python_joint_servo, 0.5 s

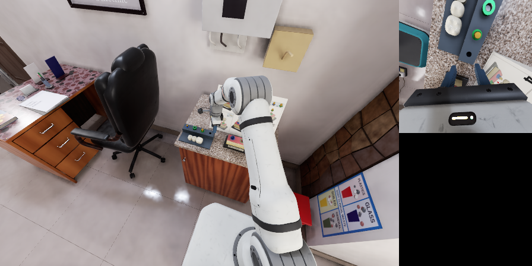R joints -30 54 81 0 45 93, 608 317 104, -1 0 -100, 89 45 -1, 42. Torso joints 548. Base. Camera -5 178 814, 59 23 -77, 36 -93 0
arm.servo_j([-0.524, 0.945, 1.411, 0.003, 0.792, 1.626])
arm.gripper.move(0.042)
torso.move(0.548)
base.move(0.000, 0.000, 0.000)

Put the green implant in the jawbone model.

arm.servo_j([-0.661, 1.093, 1.100, 0.003, 0.954, 0.680])
